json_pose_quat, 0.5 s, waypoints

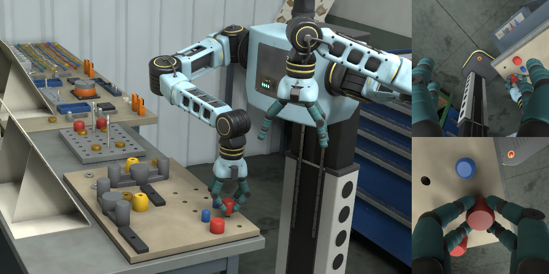R 369 72 55, 0 0 -100, -86 51 0, 13, tips 19 -14 130, 19 15 130, -19 15 130, -19 -16 130. L 434 318 334, 0 0 -100, 57 -82 0, 112, tips 19 66 131, 19 -66 131, -19 -66 131, -19 66 131. Base. Camera 1522 1199 831, -64 -68 -35, -74 67 5
{"right": {"position": [0.369, 0.072, 0.055], "rotation": [0.001, -0.493, 0.870, 0.001], "gripper": 0.013, "thumb": [0.019, -0.014, 0.130], "index": [0.019, 0.015, 0.130], "middle": [-0.019, 0.015, 0.130], "ring": [-0.019, -0.016, 0.130]}, "left": {"position": [0.434, 0.318, 0.334], "rotation": [0.001, 0.955, 0.297, -0.001], "gripper": 0.112, "thumb": [0.019, 0.066, 0.131], "index": [0.019, -0.066, 0.131], "middle": [-0.019, -0.066, 0.131], "ring": [-0.019, 0.066, 0.131]}, "base": [0.000, 0.000, 0.000]}

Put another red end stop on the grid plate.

{"right": {"position": [0.373, -0.013, 0.109], "rotation": [0.001, -0.419, 0.908, -0.001], "gripper": 0.000, "thumb": [0.019, -0.004, 0.125], "index": [0.019, -0.004, 0.121], "middle": [-0.019, -0.005, 0.120], "ring": [-0.019, 0.006, 0.120]}, "left": {"position": [0.433, 0.318, 0.334]}}
